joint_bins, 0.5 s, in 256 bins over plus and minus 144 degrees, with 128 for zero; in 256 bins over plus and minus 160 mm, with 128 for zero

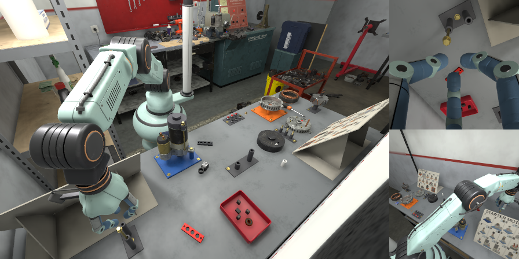R joints 34 45 52 3 79 -161, 532 -359 213, 0 1 -100, -58 81 1, 18, tips 0 -17 147, 15 8 146, -15 8 147. Torso joints 308. Base. Camera 802 -302 658, -64 41 -65, 55 84 -1

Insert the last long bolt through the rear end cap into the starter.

128 131 126 128 127 131 33 128 128 128 128 128 128 128 128 128 128 128 128 128
